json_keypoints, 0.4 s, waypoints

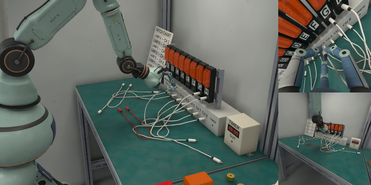R 603 13 148, 83 -6 -56, -55 -28 -79, 8, tips 0 -15 144, 9 4 145, -10 4 145. Base. Camera 23 -1136 681, 32 86 -40, 94 -35 -2
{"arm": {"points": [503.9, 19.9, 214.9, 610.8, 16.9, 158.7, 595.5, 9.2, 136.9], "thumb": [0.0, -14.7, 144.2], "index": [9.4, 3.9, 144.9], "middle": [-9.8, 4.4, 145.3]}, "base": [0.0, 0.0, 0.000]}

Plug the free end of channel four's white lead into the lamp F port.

{"arm": {"points": [539.8, 10.1, 186.5, 651.2, -3.1, 142.2, 640.2, -8.7, 122.3], "thumb": [0.0, -1.1, 136.7], "index": [-12.1, -5.1, 130.3], "middle": [12.8, -7.1, 129.7]}, "base": [-0.1, 0.0, 0.000]}
